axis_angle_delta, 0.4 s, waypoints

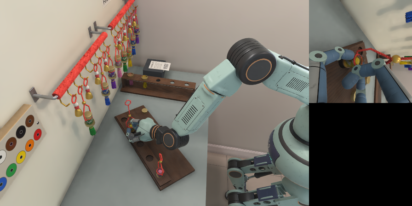R 661 98 840, 83 -40 -39, -13 -82 56, 27, tips 0 -22 136, -18 -11 95, -19 12 148. Base. Camera 418 679 1564, 16 -70 -69, -97 -23 0

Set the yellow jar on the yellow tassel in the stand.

position: -0.6 -5.4 3.5; rotation: -0.01 -0.01 1.00 4.1; gripper: 2.4; thumb: 0.0 0.1 0.0; index: 0.0 0.0 0.0; middle: 0.2 -0.2 -0.1
base: 0.0 0.0 0.0
